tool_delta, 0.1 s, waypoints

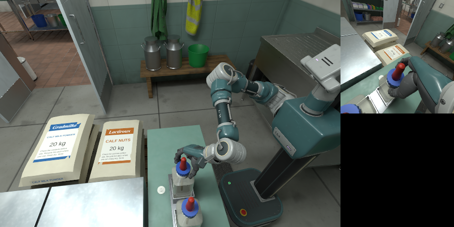R 42 630 322, -31 93 -21, -57 -1 82, 64, tips 15 8 124, 24 87 125, 6 87 125, -10 42 60, -21 39 54. Camera 890, -2 71 70, 100 2 0

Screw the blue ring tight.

R499503501519501454501t500499500i500499500m500500500r500499505l500500502
